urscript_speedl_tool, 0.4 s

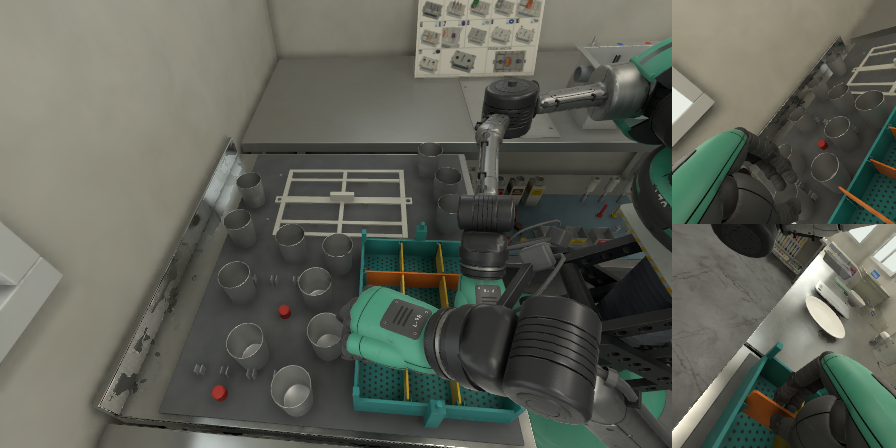R 187 546 211, -2 100 -8, -6 -8 -100, 0, tips 16 41 124, 24 54 125, 6 54 126, -10 43 56, -22 41 51. L 20 413 180, -17 98 11, 82 20 -53, 13, tips 15 -33 124, 24 -61 125, 7 -61 125, -10 -40 66, -21 -39 59. Base. Camera 624, -5 74 67, 100 7 0

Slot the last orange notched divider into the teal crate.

speedl(in_tool([-0.002, -0.001, -0.005, -0.01, 0.14, 0.01]), a=5) # right
rq_move(255) # right
set_thumb([0.000, 0.000, 0.000]) # right
set_index([0.000, 0.000, 0.000]) # right
set_middle([0.000, 0.000, 0.000]) # right
set_ring([0.000, 0.000, 0.000]) # right
set_little([0.000, 0.000, 0.000]) # right
speedl(in_tool([0.000, 0.000, 0.000, 0.00, 0.00, 0.00]), a=5) # left
rq_move(219) # left
set_thumb([0.000, 0.000, 0.000]) # left
set_index([0.000, 0.000, 0.000]) # left
set_middle([0.000, 0.000, 0.000]) # left
set_ring([0.000, 0.000, 0.000]) # left
set_little([0.000, 0.000, 0.000]) # left
set_base([0.000, 0.000, 0.000])
